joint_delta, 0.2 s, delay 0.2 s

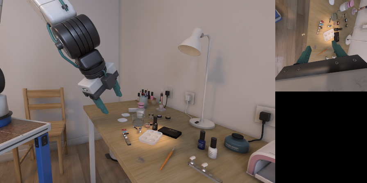R joints 98 19 114 46 54 -20, 294 -571 966, 57 -11 -81, 77 -28 58, 70. Camera -126 -770 1079, 95 25 -17, 26 -97 2

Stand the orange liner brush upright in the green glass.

R505592439601473714479
